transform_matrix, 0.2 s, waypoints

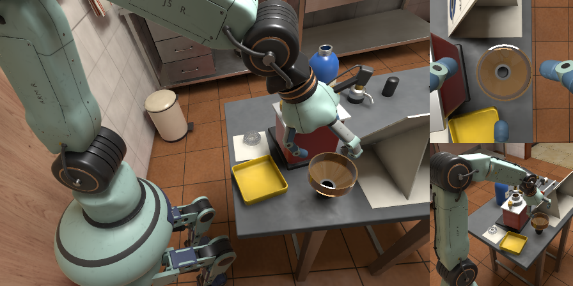R 418 -227 206, 39 -20 -90, -76 -62 -19, 92, tips 0 -57 147, 45 26 147, -46 26 147. Base. Camera 150 -438 583, 15 66 -73, 89 -41 -20
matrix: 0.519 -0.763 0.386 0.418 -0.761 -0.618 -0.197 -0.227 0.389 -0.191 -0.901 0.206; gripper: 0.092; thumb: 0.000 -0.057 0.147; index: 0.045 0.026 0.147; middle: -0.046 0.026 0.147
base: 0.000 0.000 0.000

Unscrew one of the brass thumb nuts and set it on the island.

matrix: 0.659 -0.683 0.314 0.436 -0.670 -0.723 -0.166 -0.211 0.340 -0.101 -0.935 0.247; gripper: 0.074; thumb: 0.000 -0.049 0.147; index: 0.035 0.020 0.147; middle: -0.036 0.020 0.147
